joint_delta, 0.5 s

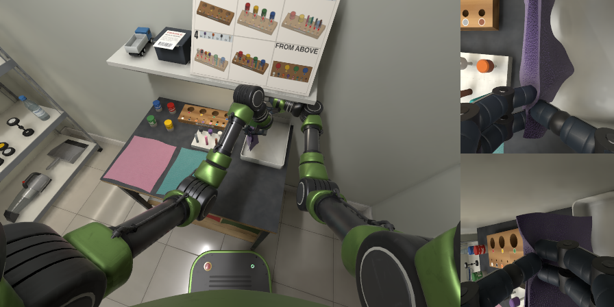R joints 10 31 66 86 -69 85, 772 -144 148, 51 58 -64, -19 -65 -74, 0, tips 0 -5 141, 12 6 144, -12 6 144. L joints -30 35 84 25 -100 106, 614 -96 151, 27 13 -95, -28 -94 -21, 0, tips 0 3 140, 12 -9 145, -12 -8 144. Torso joints 595. Base. Head 0 57. Camera 105 -2 787, 54 0 -84, 0 -100 0

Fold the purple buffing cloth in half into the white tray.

R494502470454501479500t500516491i500485493m500485493 L496481470496545482500t500488494i500515493m500513494 B500500500
